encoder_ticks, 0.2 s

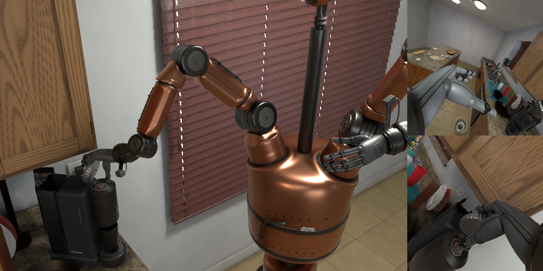R joints 36 25 -7 109 66 -54 -40, 344 -634 1339, -1 -42 -91, -1 -91 42, 81, tips 13 -10 103, 18 89 104, 3 90 105, -9 91 102. L joints 8 3 2 114 71 53 -35, 445 87 1614, -12 -94 -31, -99 13 -1, 81, tips 13 10 103, 18 -89 104, 3 -89 105, -11 -90 102. Torso joints 477. Camera 1348 69 2134, -83 -27 -49, -31 95 -1
2459,2327,1973,3292,2804,1438,1589,81,13,-10,103,18,89,104,3,90,105,-9,91,102,2145,2081,2075,3341,2850,2649,1647,81,13,10,103,18,-89,104,3,-89,105,-11,-90,102,477

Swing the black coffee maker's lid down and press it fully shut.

2447,2308,1978,3366,2794,1414,1644,81,13,-10,103,18,89,104,3,90,105,-12,90,103,2144,2082,2075,3339,2850,2649,1648,81,13,10,103,18,-89,104,3,-89,105,-11,-90,102,477
